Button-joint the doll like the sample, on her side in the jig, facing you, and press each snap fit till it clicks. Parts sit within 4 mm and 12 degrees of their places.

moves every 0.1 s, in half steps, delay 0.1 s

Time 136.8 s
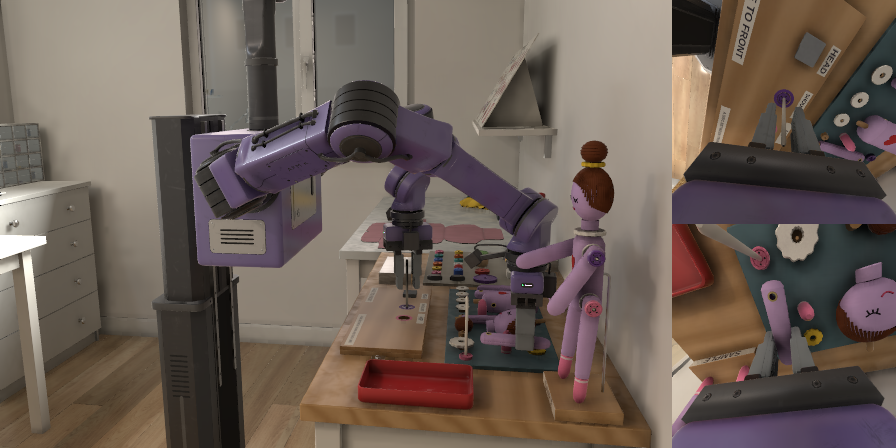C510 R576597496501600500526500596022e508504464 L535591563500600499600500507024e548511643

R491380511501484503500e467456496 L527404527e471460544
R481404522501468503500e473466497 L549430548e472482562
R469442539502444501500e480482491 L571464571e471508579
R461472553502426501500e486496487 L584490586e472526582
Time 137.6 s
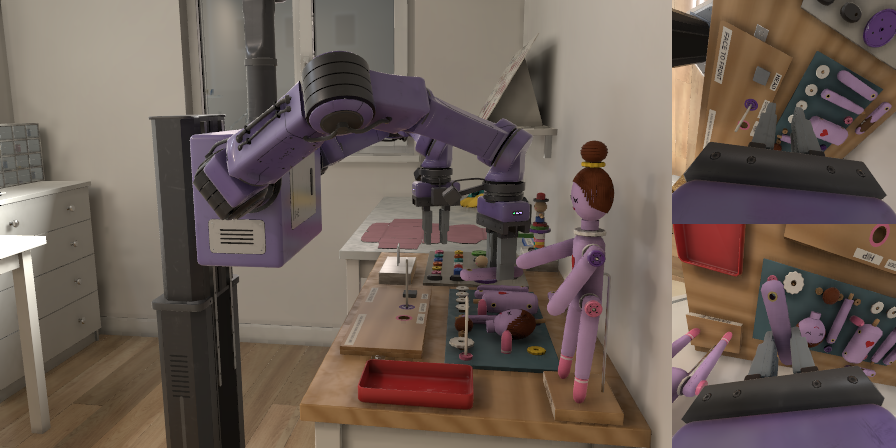C510 R566573507500600501469499595022e500496461 L553575582499600499600501506024e538510664

R451500561503408499500e503516493 L527576527e502540514
R451500561503408499500e507516494 L517552516e501526507
R448500562503410499500e510516498 L508526508
R448500562503410499500
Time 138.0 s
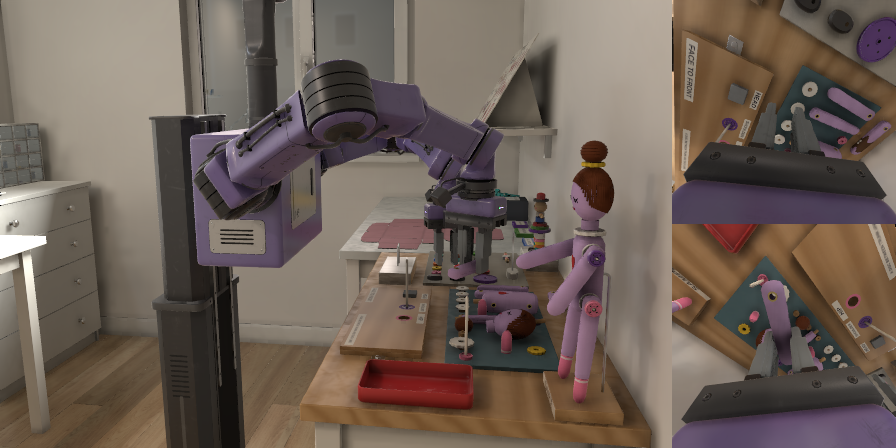C510 R558573519499600502422498562022e500498459 L559588588499600500600501507024e538517668

R450500563505408498500
R450500563505408498500
R450500563503408497500e519522506
R450500563503410497500
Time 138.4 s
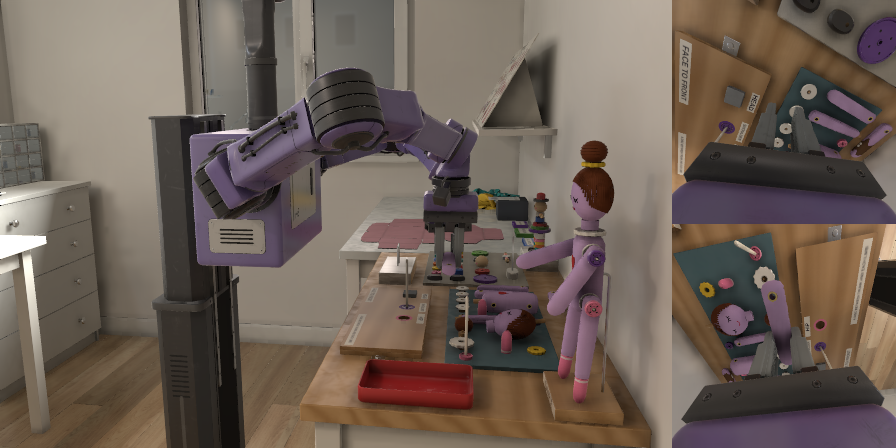C510 R548573530499600504401499510022e502501460 L560590588500600500600500507024e538518668

R450500563503408497500
R450500563504408495500
R450500563504408495500e530524522
R450500563504410495500e531528523
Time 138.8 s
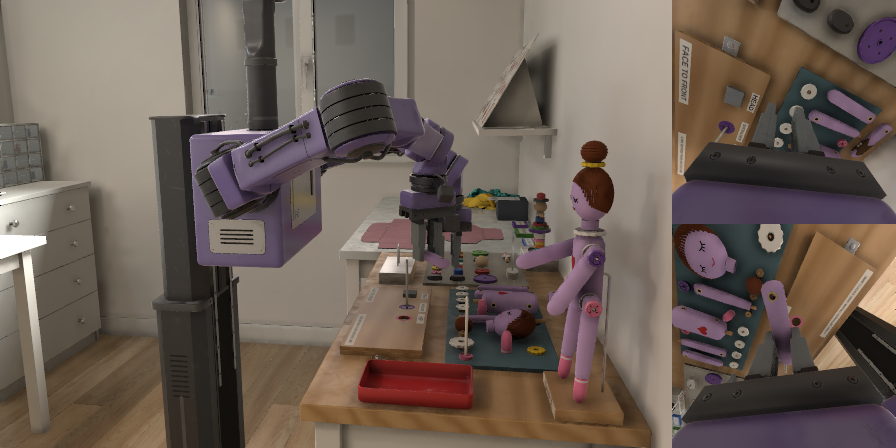C510 R539573541498600505411501454022e507504463 L560590588500600500600500507024e538518668

R451500561504410495500e533532528
R451502561504408495500
R450502563504408495500
R451504561504410495500
